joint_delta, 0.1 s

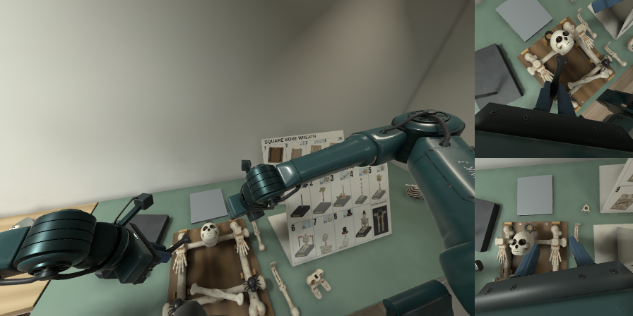R joints 101 41 -109 131 -119 71 84, 413 -110 179, 44 9 -89, 21 -98 1, 58. L joints 79 55 -87 141 -113 69 34, 341 102 179, 27 -35 -90, -80 -60 -1, 15. Torso joints 493. Base. Camera 115 -22 571, 81 -21 -55, -25 -97 0

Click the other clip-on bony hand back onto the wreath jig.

R510573487526493476436500 L473391481507428537588485 T498 B500500500
